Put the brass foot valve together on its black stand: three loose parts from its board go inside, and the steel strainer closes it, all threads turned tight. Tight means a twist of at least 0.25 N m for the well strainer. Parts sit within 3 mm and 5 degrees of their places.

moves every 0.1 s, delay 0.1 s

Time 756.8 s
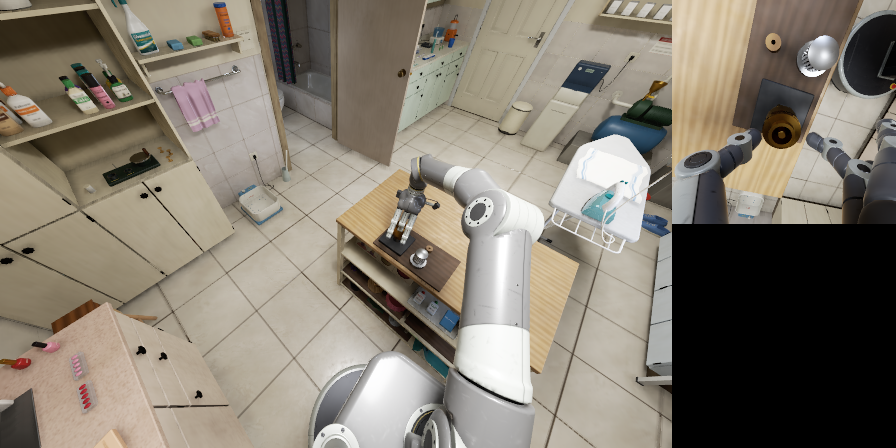C552 R579687400500600497449497414064t500455676i530622659m500543678r470621660e581575311

R520503469500505501500
R521511467500505501500
R521515468500505500500e513485485
R520518469500505500500e511490488
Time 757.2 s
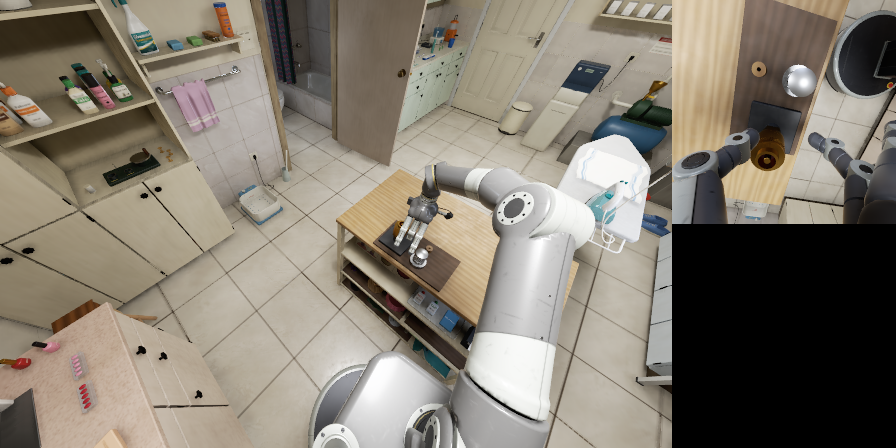C552 R587689387499600498443497418065t500455676i530625657m500543678r470624657e587567304

R518519472500504501500
R515517478500502500500
R510514484500501500500
R505511491
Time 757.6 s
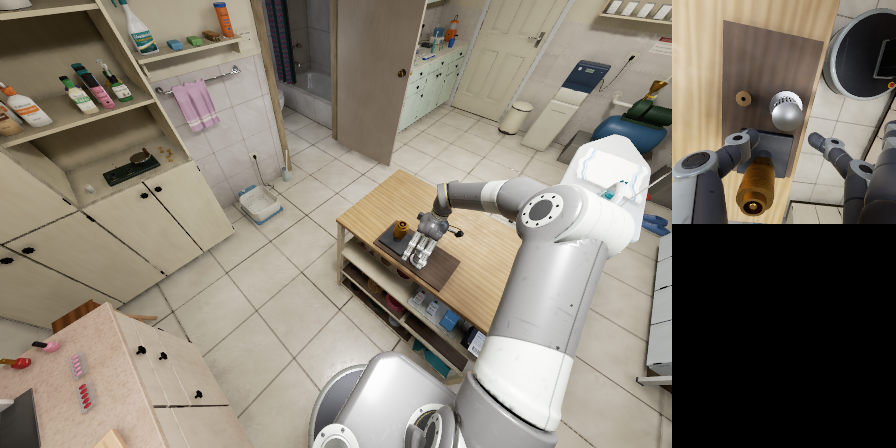C552 R594697376499600498439498421065t500455676i530625657m500543678r470624657e592565300

R502507496
R502503499
R501501500
hold
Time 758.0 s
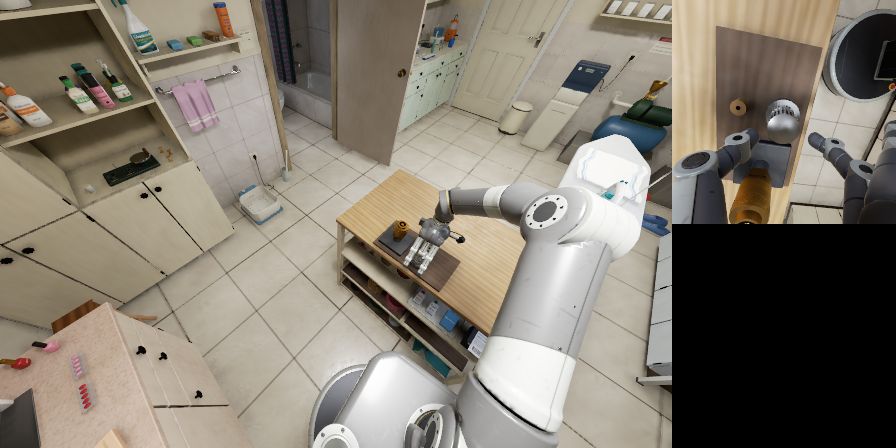C552 R595700374498600498439497421065t500455676i530625657m500543678r470624657e593566300

hold
R500500500
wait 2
R500505500
R500511499
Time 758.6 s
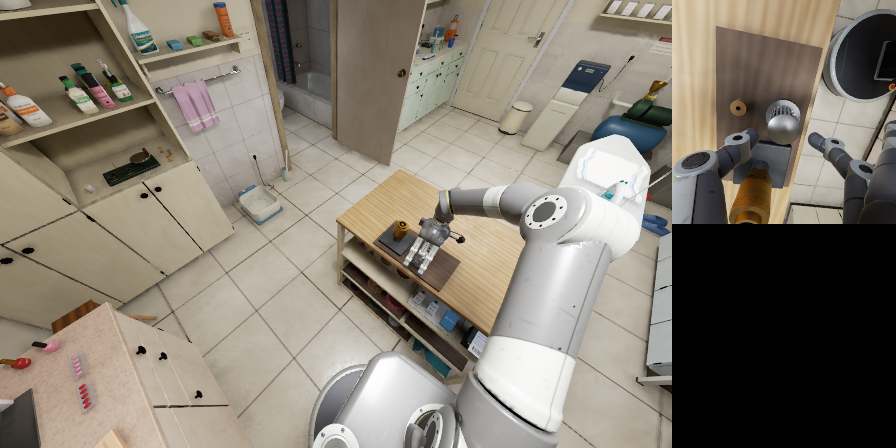C552 R595700374498600498439497421065t500455676i530625657m500543678r470624657e593566301

R500513499
R500513500
R500513500
R499512500
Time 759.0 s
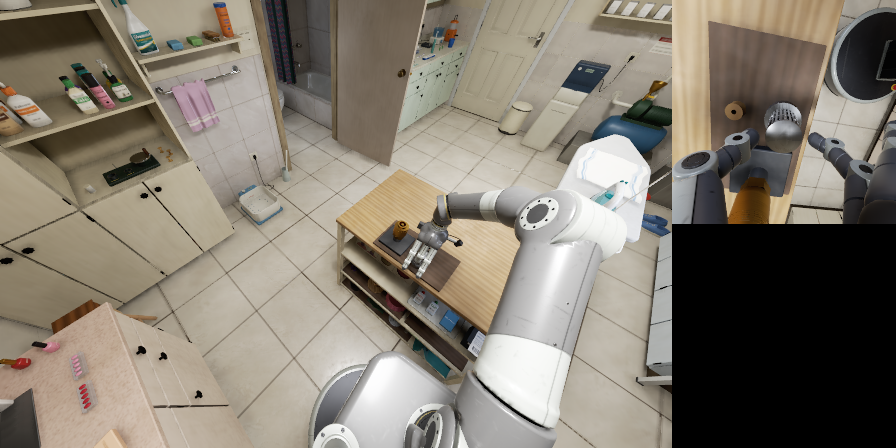C552 R596706374498600498439497421065t500455676i530625657m500543678r470624657e594570303

R499510500
R500507500
hold
R500501500
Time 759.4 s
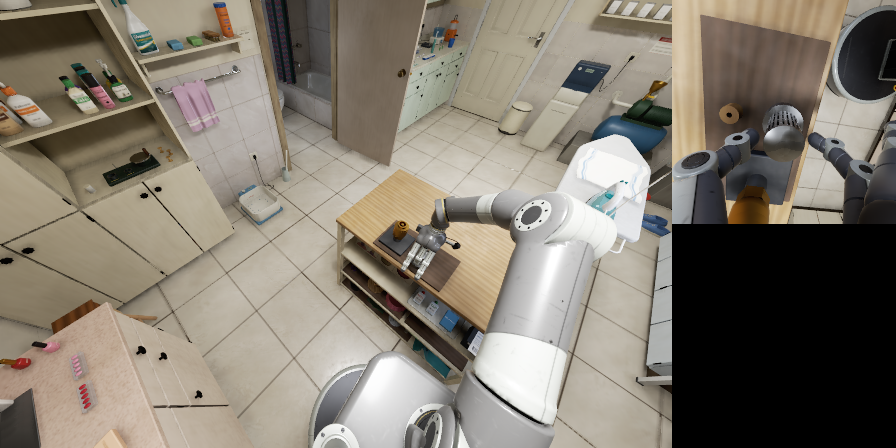C552 R595710374498600498439497421065t500455676i530625657m500543678r470624657e594572304

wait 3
Rt500505500m500495500
hold
Rt500505500m500495500
Rt500505500m500495500
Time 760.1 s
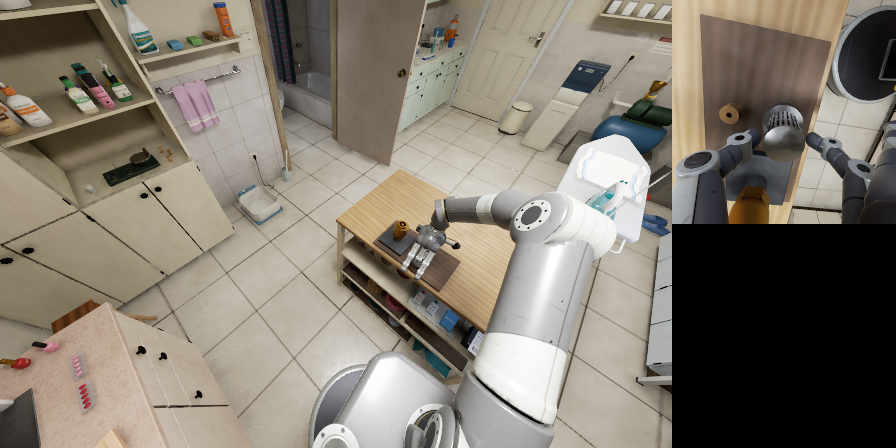C552 R595710374498600498439497421057t500459676i530625657m500539678r470624657e594572304

Rt500505500m500495500
Rt500505500m500495500
Rt500505500m500495500
Rt500503499m500494499
Rt500511497i500495504m500483495r500495505
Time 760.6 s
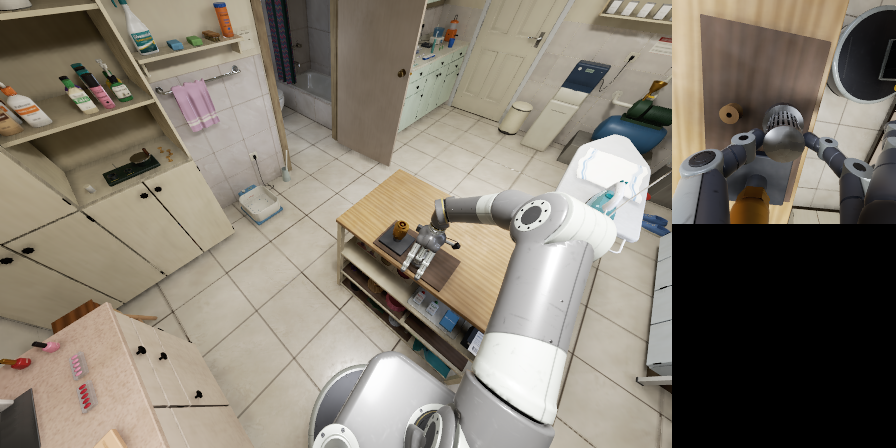C552 R595710374498600498439497421048t500463676i530625657m500535678r470624657e594572304

Rt500518495i500493506m500472491r500493506
R500498500t500520494i500493506m500469489r500493506
R500494500t500521494i500492506m500469489r500492506
R500485500i500492506m500469489r500492506
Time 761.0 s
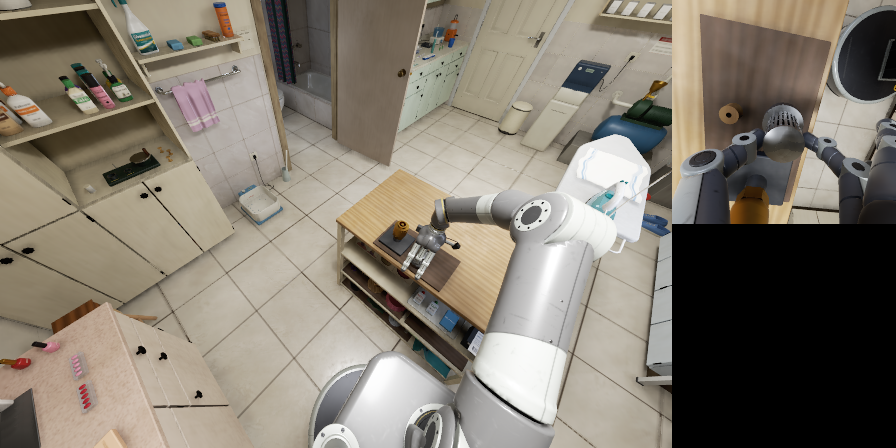C552 R595709373498600498439497421045t500464676i530616664m500533678r470617664e594572303

R500474500i500492506r500492506
R499463501500499500500i500492505r500492505
R497457504500498500500i500492505r500493505
R495456509500498500500i500493504r500494503
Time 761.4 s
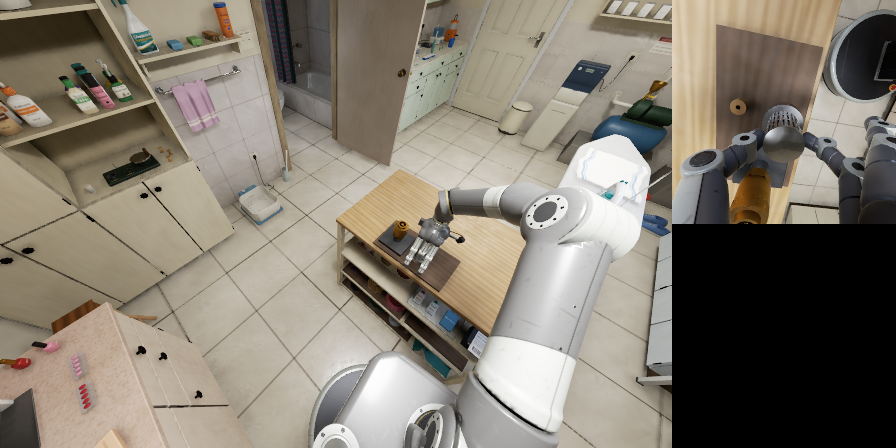C552 R595695374499600499440498420045t500464676i530606671m500533678r470607671e592563299

R492457513499497500500i500493504r500496502
R488461518499496500500r500499500
R485465524500496500500i500496502r500496502
R482470528500496500500
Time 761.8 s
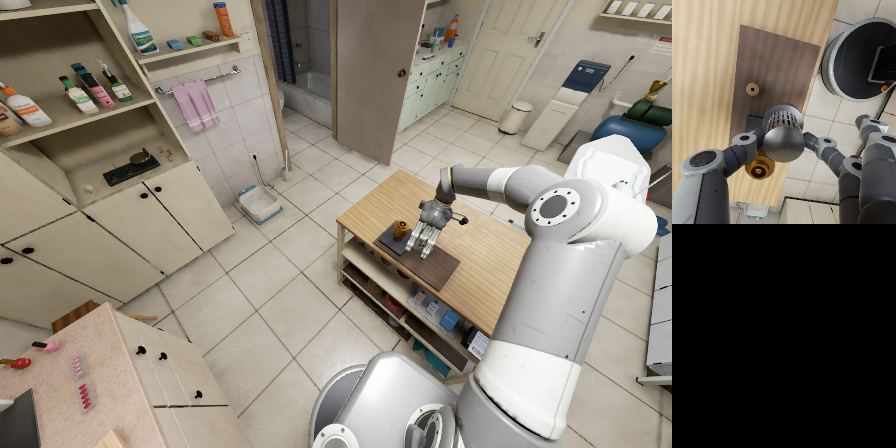C552 R590678382499600498444498417045t500464676i530600674m500533678r470603673e588559298

R480476531500496500500i500497501r500495502
R478484533500496500500
R478492534500497500500i500497501r500497501
R482501528500498500500r500497501
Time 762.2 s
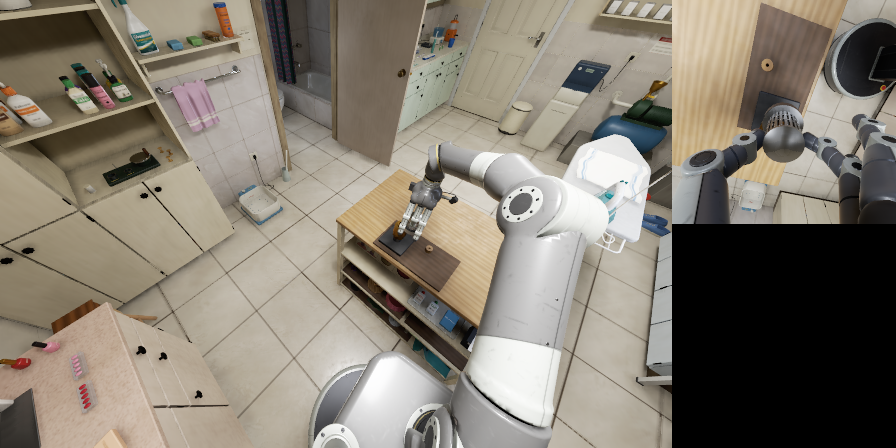C552 R581670397498600497449497414045t500464676i530596676m500533678r470597675e581566306

R488508520
R493509511
R497507505
R499504501
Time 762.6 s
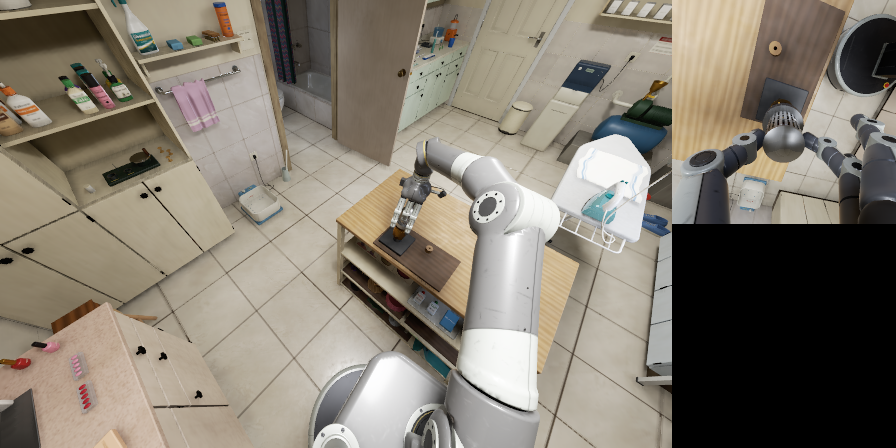C552 R577674403499600497450497413045t500464676i530595676m500533678r470595676e578573311

R500501500
hold
hold
hold
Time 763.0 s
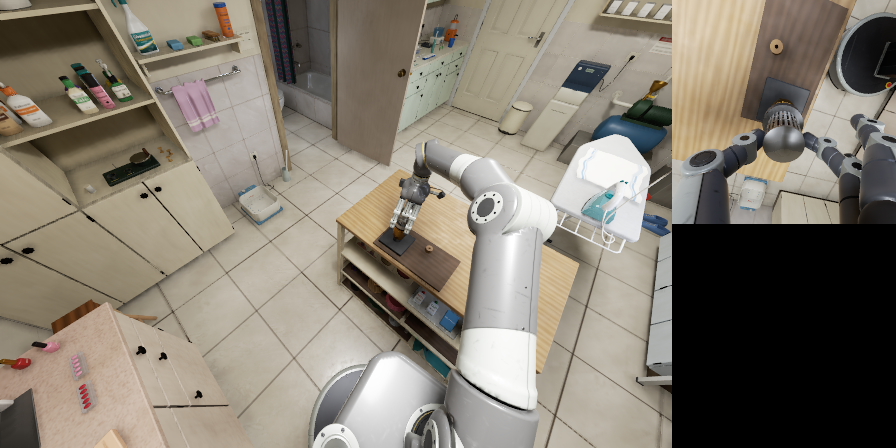C552 R577675403499600498450497413045t500464676i530595676m500533678r470595676e578573311

hold
R500502499
R500505499
R500506499
R500505500
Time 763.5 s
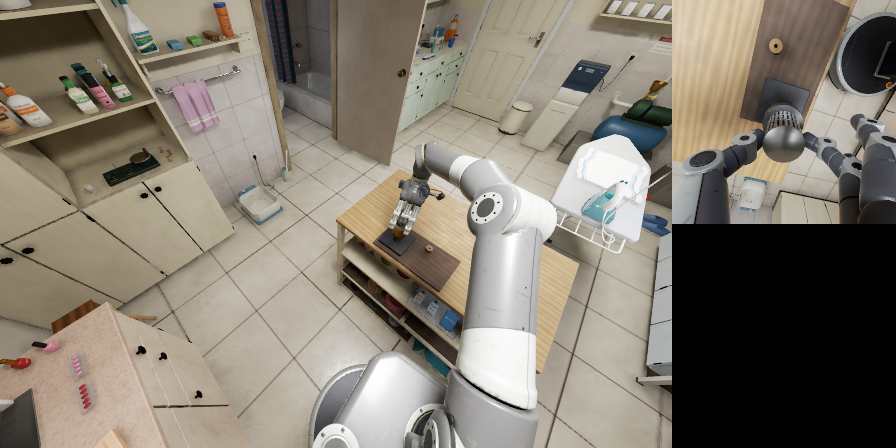C552 R577677403499600498450497413045t500464676i530595676m500533678r470595676e578574312

R500505500
R500505500
R500504499
R500502499
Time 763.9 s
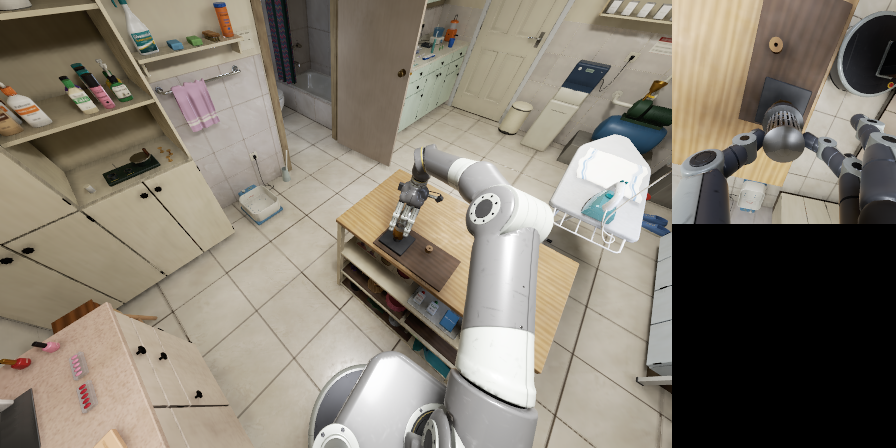C552 R577680403499600498450497413045t500464676i530595676m500533678r470595676e579575312

hold
hold
R500500500500511500500t500519495i500499500m500472491
R500500500500524500500t500518495m500474491
R500500500501536500500t500517495m500475492
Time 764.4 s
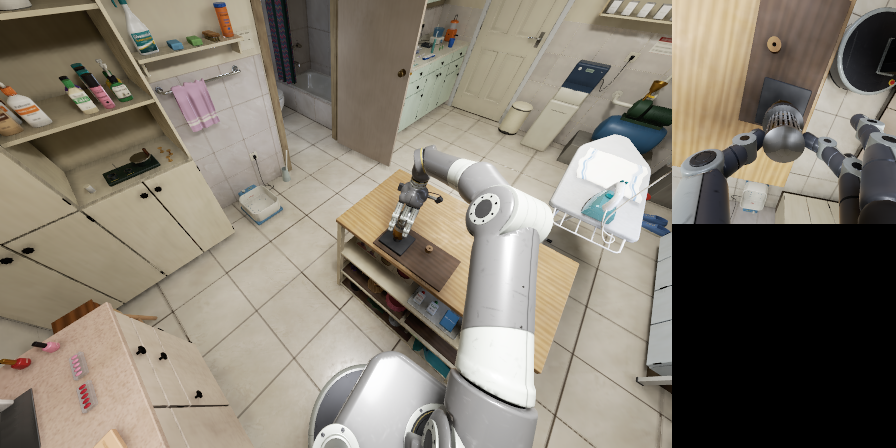C552 R577681403498600498440497420045t500464676i530594676m500533678r470595676e578575313

R500500499501545500500t500516496m500476493
R500500499500549501500t500515496m500477493
R500500500500550501500
R500500500500550500500m500478494
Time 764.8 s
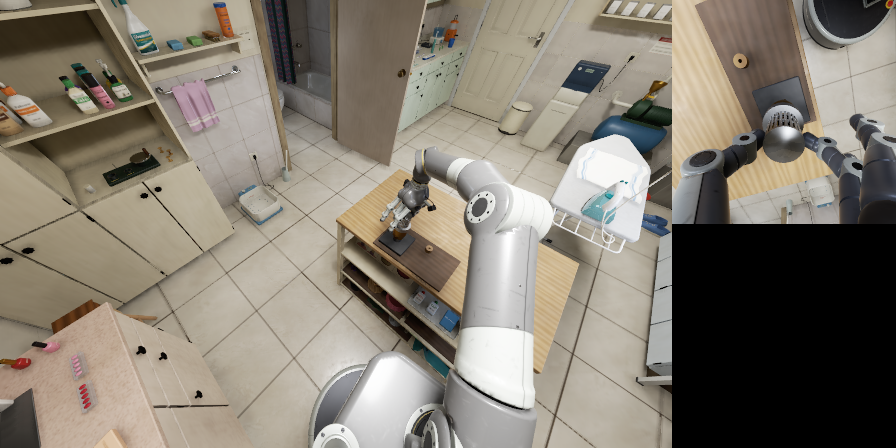C552 R577681403497600500403497477045t500464676i530594676m500533678r470595676e575572312

R500500499500550500500t500514497
R500500500500550500500
R500500500499550500500
R500500500500550500500
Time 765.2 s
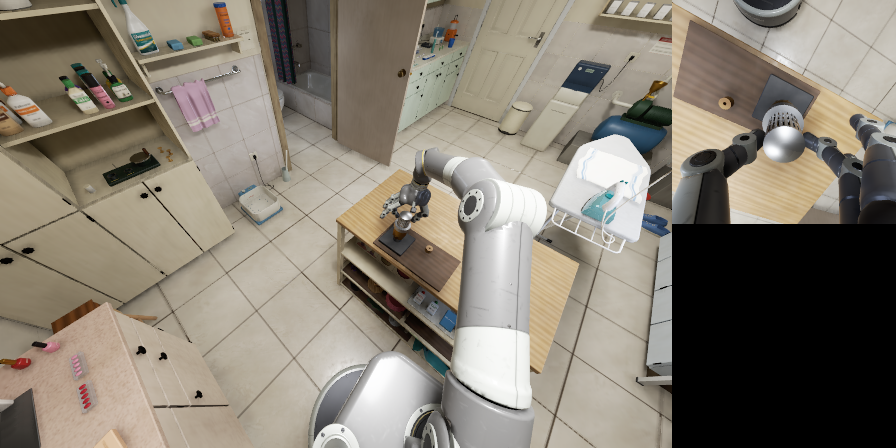C552 R577681403498600502415497553046t500464676i530594676m500533678r470595676e570570312

R500500500500550500500
R500500499500550500500
R500500500500550500500
R500500500500551500500e481500503
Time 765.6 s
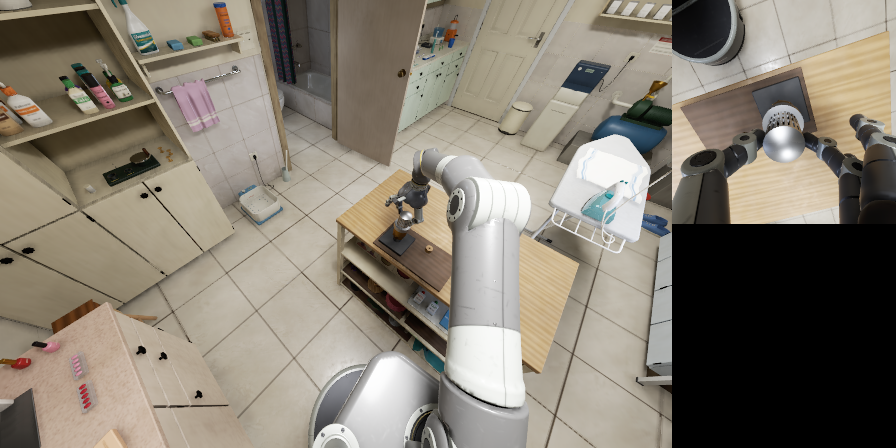C552 R577681403500600503477497597046t500464676i530594676m500533678r470595676e563569313

R500500500500552500500
R500500500500552500500
R500500500500552500500
R500500500500552500500
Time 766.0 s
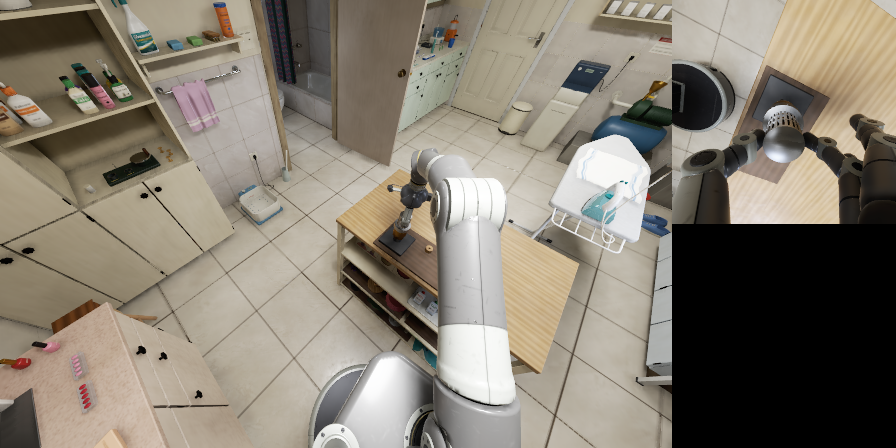C552 R577681403501600502555498584046t500464676i530594676m500533678r470595676e556570315

R500500500500553500500
R500500500500553500500
R500500500500552500500
R500500499500552500500
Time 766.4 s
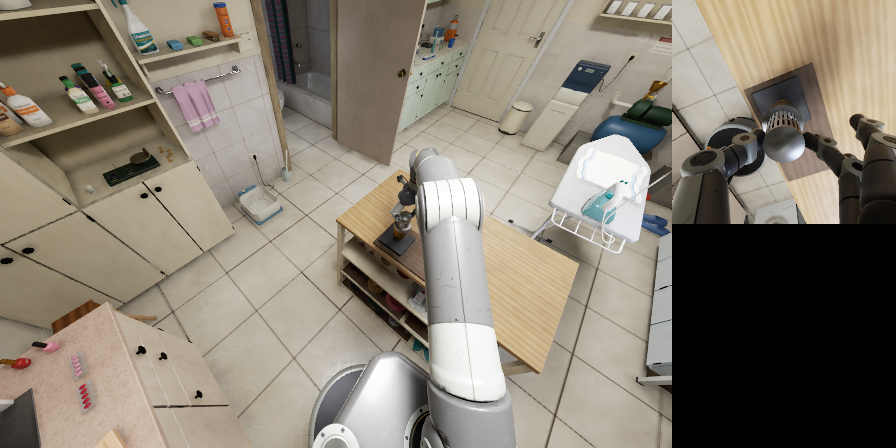C552 R577681403502600500599498517046t500464676i530594676m500533678r470595676e549573316

R500500500500553500500
R500500500500553500500
R500500500500552500500
R500500500500552500500
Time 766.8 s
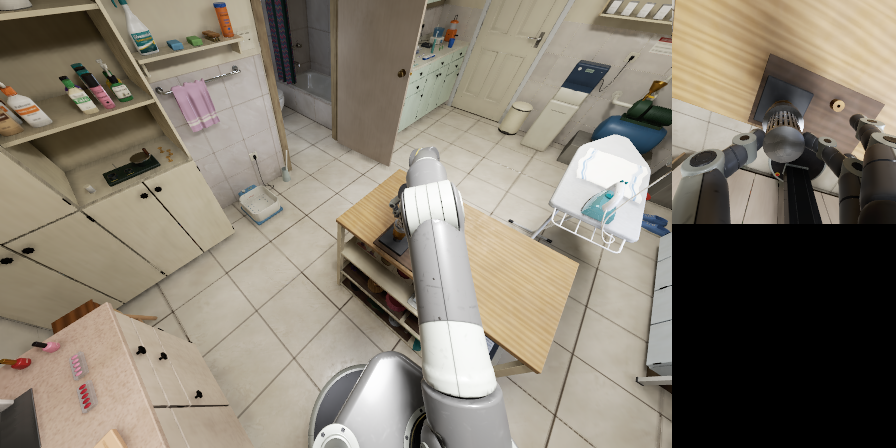C552 R577681403501600498579498439046t500464676i530594676m500533678r470595676e544577318

R500500500500552500500
R500500500500552500500
R500500500500553500500
R500500500500553500500
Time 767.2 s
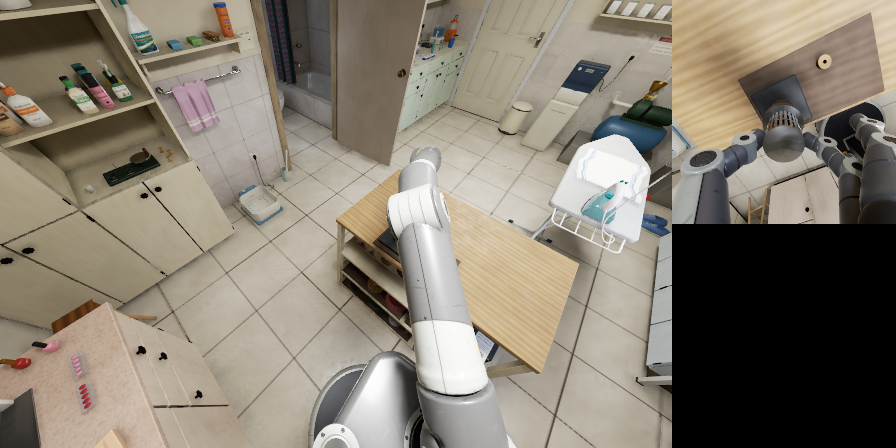C552 R577681403499600498510498401046t500464676i530594676m500533678r470595676e539581319

R500500500500552500500e486513503
R500500499500546500500
R500500499500534500500
R500500500500521500500
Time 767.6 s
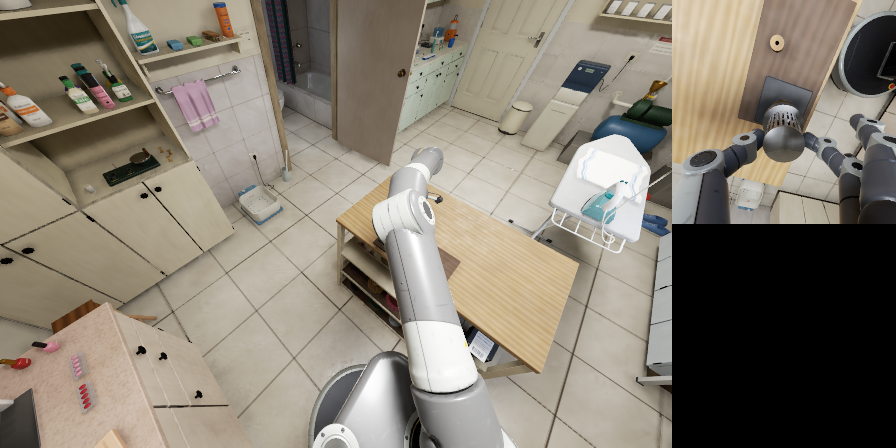C552 R577681403498600499440498420046t500464676i530594676m500533678r470595676e534585319

R500500500500509500500
hold
hold
R500501500499499500500t500508498m500488497
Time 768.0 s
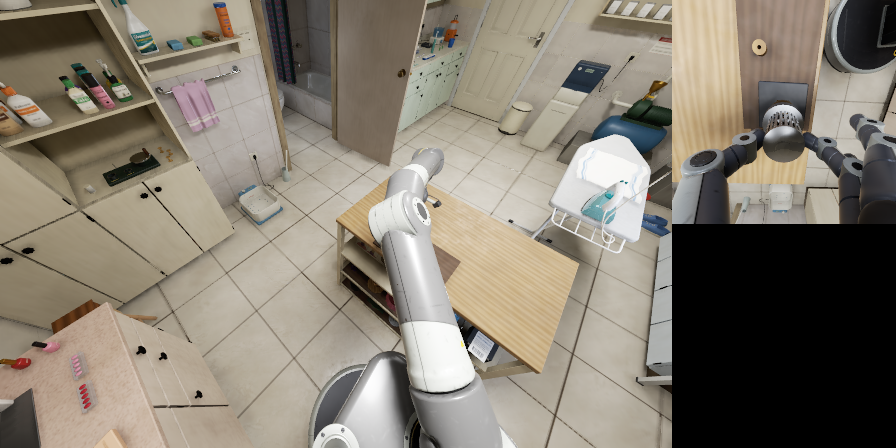C552 R577681403498600499430498429046t500464676i530594676m500533678r470595676e534586320

R500501500499498500500t500501500m500499500
R500501500500498500500t500499500m500501500
R500501499500496500500t500497500m500502500
R500501499500486500500t500496500m500503500
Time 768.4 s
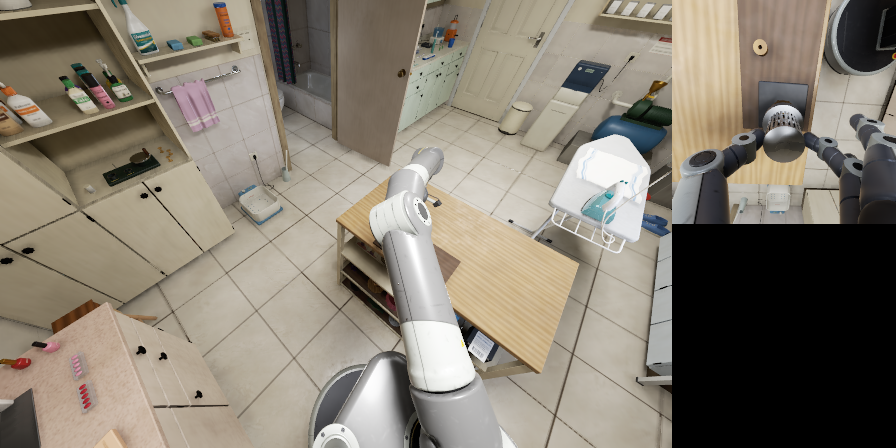C552 R577681403498600498432497427049t500463676i530594676m500535678r470595676e534586320

R500500500500474500500m500503500
R500499500500462500500i500504498m500503500r500504498
R500499500500452500500i500517491r500515492
R500500500500448500500i500520489r500517491
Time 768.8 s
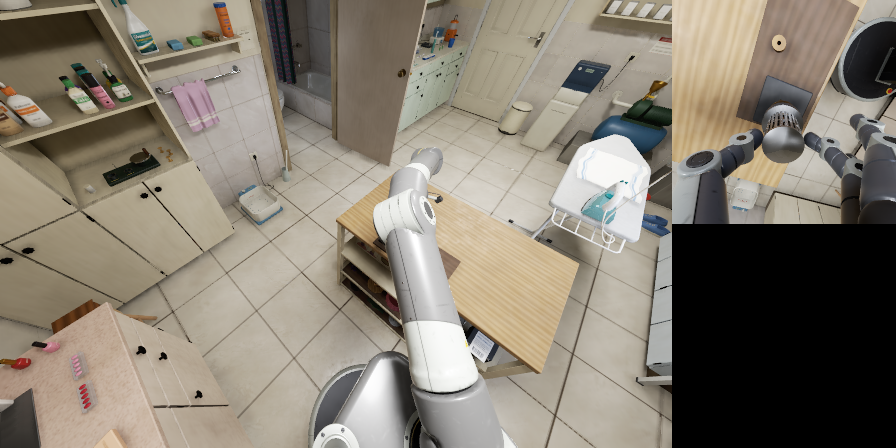C552 R577681403499600497473497404055t500460676i530597675m500538678r470597675e538583319

R500500501501448500500i500516490r500516490
R500500500500448500500i500513491r500514490
R500499500500448500500i500511492r500512491
R500499500500448500500i500508494r500508493
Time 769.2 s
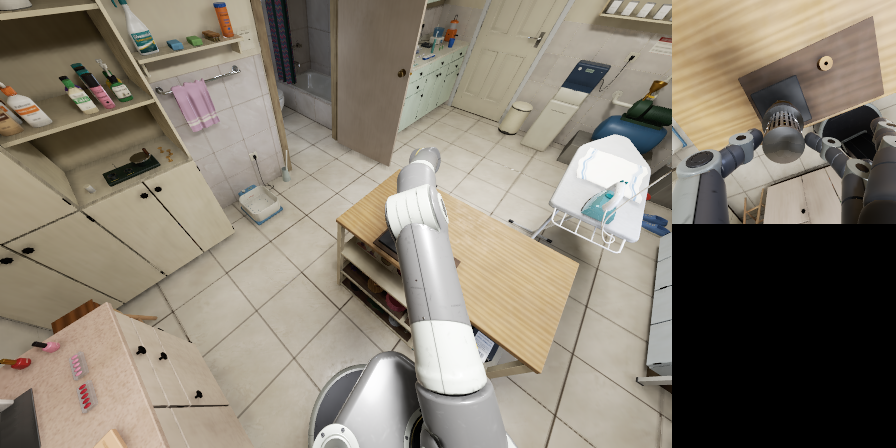C552 R577681403501600498552497414056t500459676i530619662m500538678r470618662e542579318

R500499499500448500500r500504497
R500500499500448500500i500501499r500502498
R500500500500448501500
R500500500500448501500
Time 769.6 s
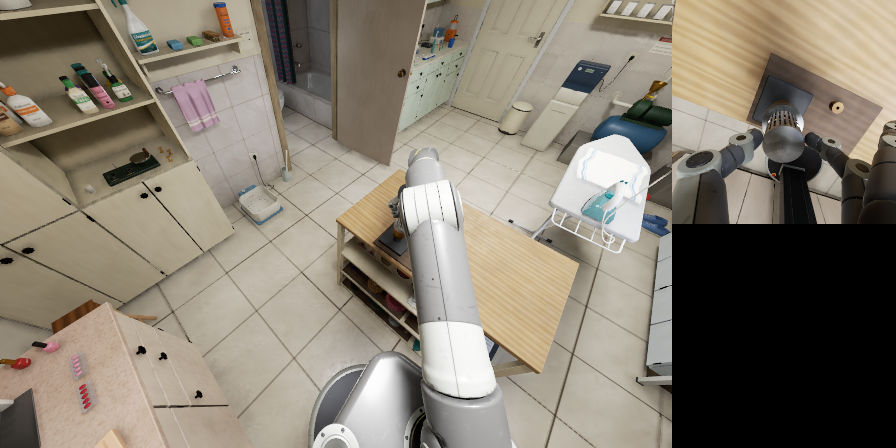C552 R577681403502600499598497479056t500459676i530624658m500539678r470624657e548574317

R500500500500448500500i500502498
R500499500500448500500
R500499499500448500500
R501500499500448500500
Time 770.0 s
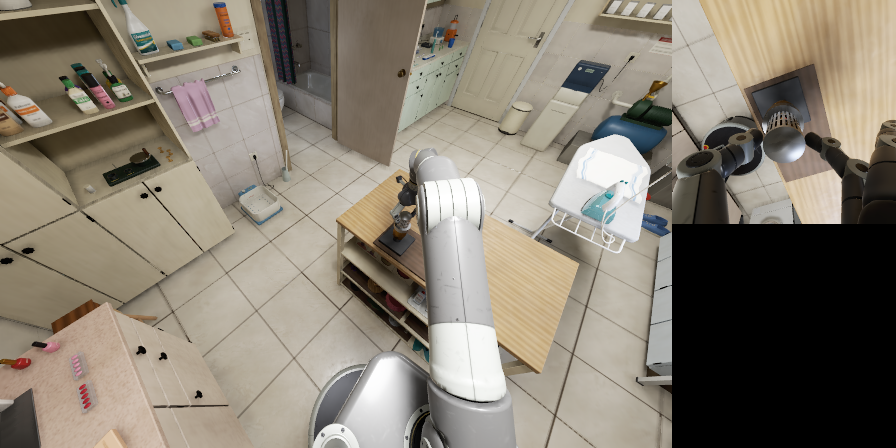C552 R577681403502600501582498557056t500459676i530623659m500539678r470625657e554571315

R500500500500448500500
R500500500499448500500
R500500500499448500500
R501500500500448501500
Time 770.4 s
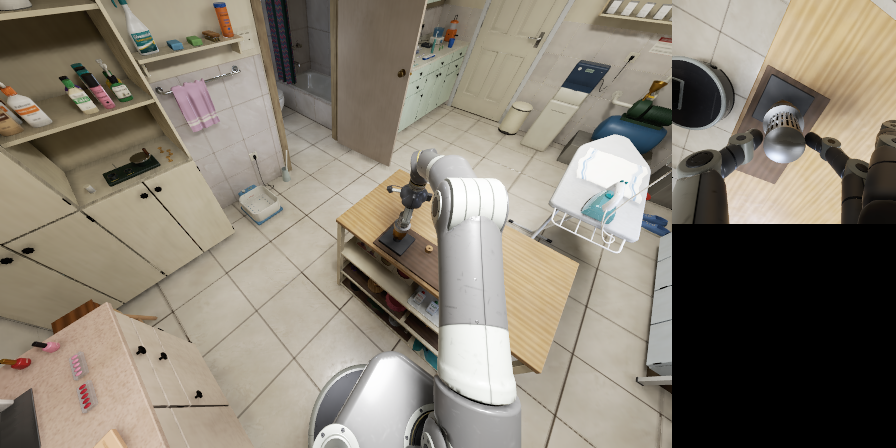C552 R577681403501600502514498599056t500459676i530623659m500539678r470625657e561570314

R501499500500448501500
R501499499500449500500
R500500500500450500500
R500500500500450500500
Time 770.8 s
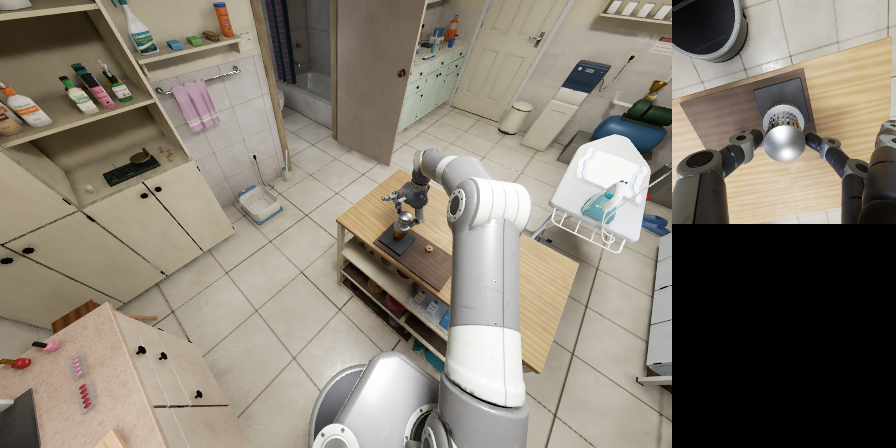C552 R577681403499600502438498578056t500459676i530623659m500539678r470625657e569570313

R500500500500450500500
R500500500500451500500
R500500500500451499500
R500500501500450499500
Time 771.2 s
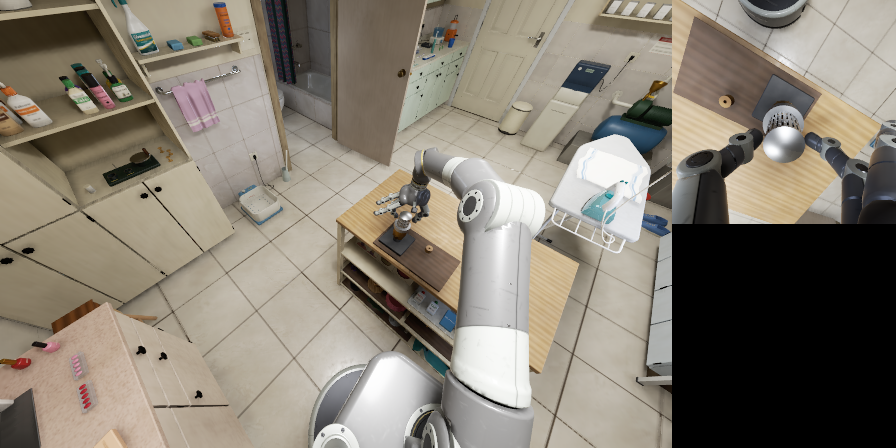C552 R577681403498600501401498512056t500459676i530623659m500539678r470625657e574572312

R500500500500450500500
R500501500499451500500
R501501500500451500500e515509500
R499500500500458500500e519509498
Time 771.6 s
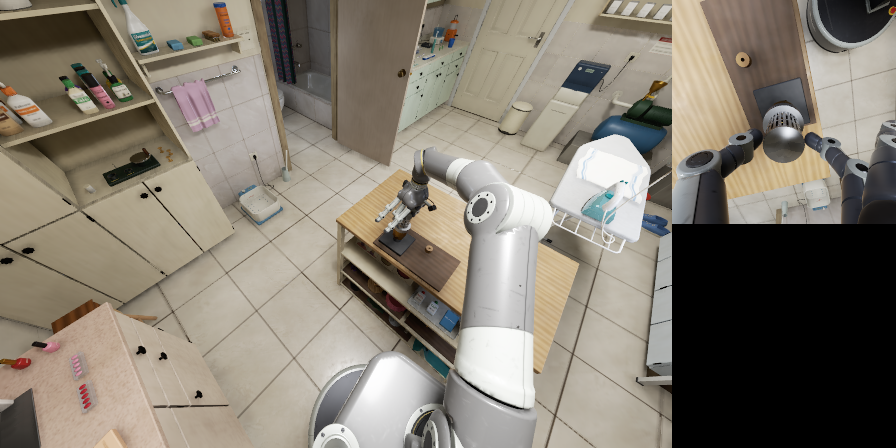C552 R577681403499600499427498431056t500459676i530623659m500539678r470625657e579575312

R501499500500470500500
R500499500500483500500
R499500500500494500500
hold
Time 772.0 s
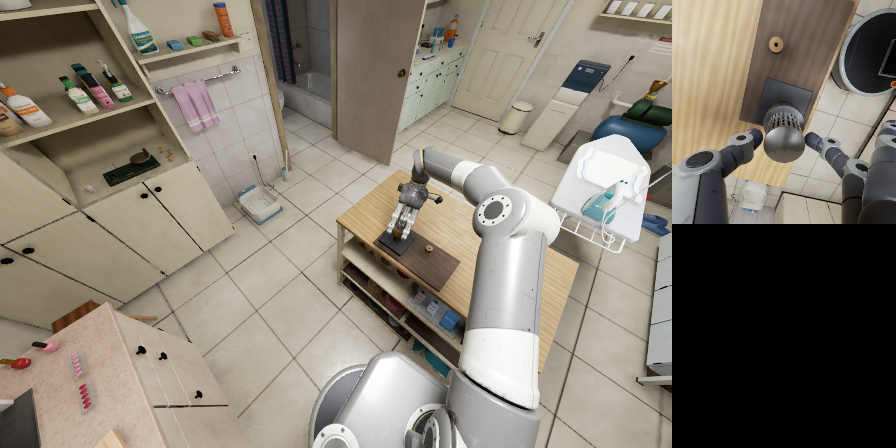C552 R577681403499600499451498413056t500459676i530623659m500539678r470625657e582577312

hold
Rt500504500i500502498m500496500
Rt500507500m500493500
R500500500500501500500t500504499i500501499m500494499r500498501
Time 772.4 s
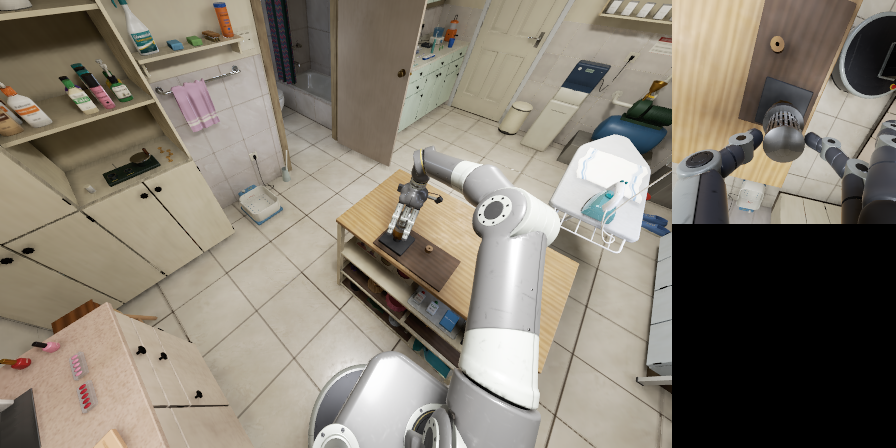C552 R577681403499600499451498413053t500461676i530622659m500537678r470625657e582577312

R500500500500503500500t500509498i500498501m500487497r500494506
R500500500500512500500t500513496i500495504m500480494r500493506
R500500500500523500500i500493506m500480494r500492506
R500500500500536500500t500514497i500494504m500479494r500492506
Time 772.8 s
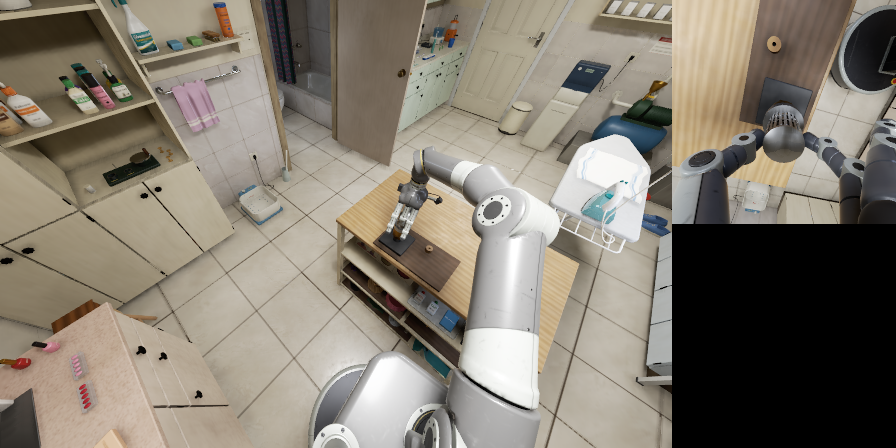C552 R577681403499600499440498420046t500464675i530615665m500533678r470619662e581576312

R500499500500545500500i500495503r500492506
R500499500500549500500i500496503r500492505
R500500500500550500500i500492505r500492505
R500500500500549500500i500494504r500492505
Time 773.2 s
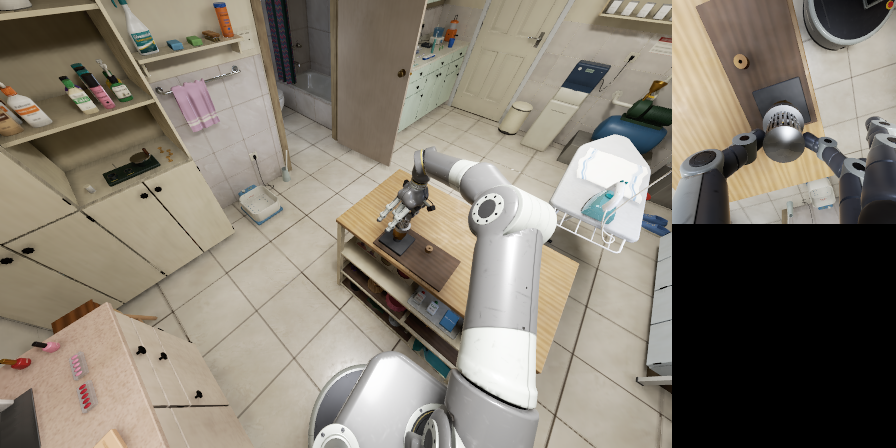C552 R577681403498600500403498478046t500464675i530610669m500533678r470608669e578574312

R500499500500549500500i500498501r500492505
R500499500500550500500i500498501r500492504
R500500500500550500500
R500500500500549500500
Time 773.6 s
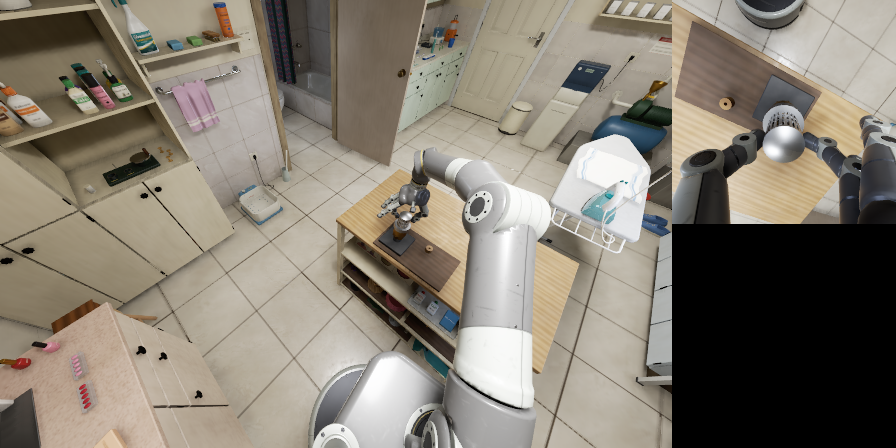C552 R577681403499600501415498552046t500464676i530604672m500533678r470599675e574572312

R500500500500549500500i500497501r500497501
R500500500500550500500
R500500500500551500500i500497501
R500500500500551500500i500496502
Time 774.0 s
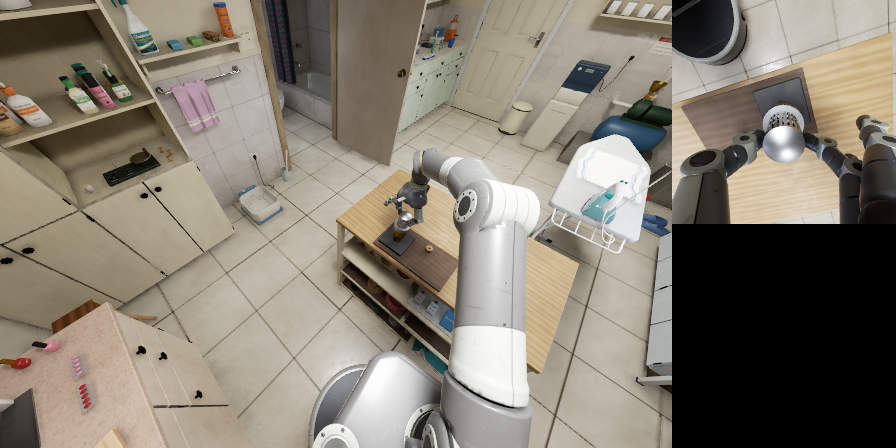C552 R577681403499600501476499597046t500464676i530601674m500533678r470595676e568571313

R500500500500552500500i500495502
R500500500500552500500
R500500500500551500500
R500500500500552500500
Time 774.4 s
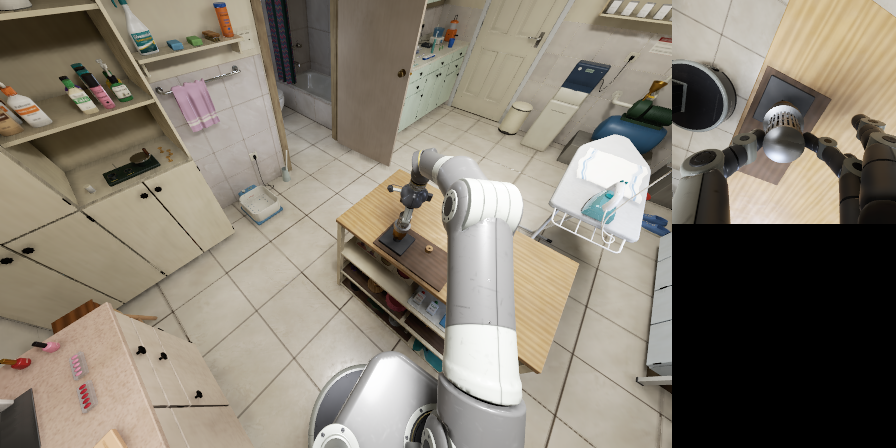C552 R577681403500600501554499584046t500464676i530595676m500533678r470595676e562571314

R500500499500552499500
R500500499500552499500
R500500500500552500500
R500500500500551500500
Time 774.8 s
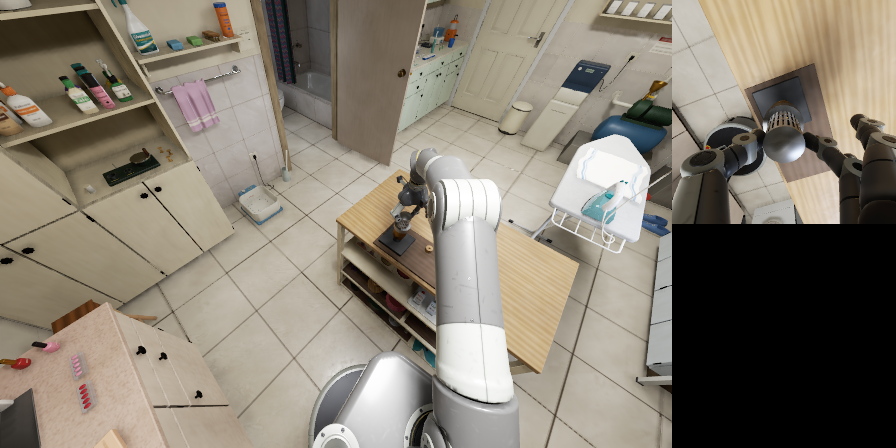C552 R577681403501600500598499519046t500464676i530595676m500533678r470595676e555572315

R500500500500551500500
R500500499500552500500
R500500499500552500500
R500500500500552499500
